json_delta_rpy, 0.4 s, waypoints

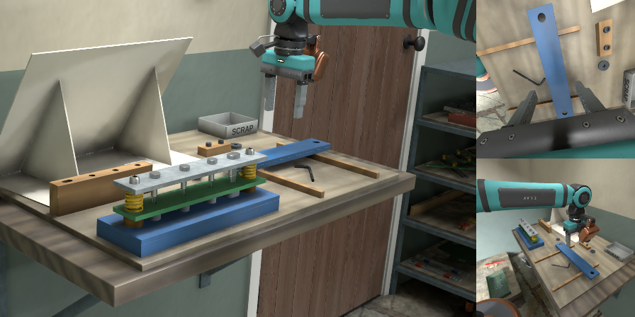R 648 173 138, 0 1 -100, 91 41 0, 70. Base. Camera -734 896 493, 87 -39 -29, -39 -92 7

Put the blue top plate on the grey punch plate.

{"arm": {"position": {"x": -0.3, "y": -0.2, "z": -97.2}, "rotation": {"roll": -0.1, "pitch": -0.1, "yaw": 0.0}}, "base": {"forward": 0.0, "left": -0.1, "turn_left": 0.0}}
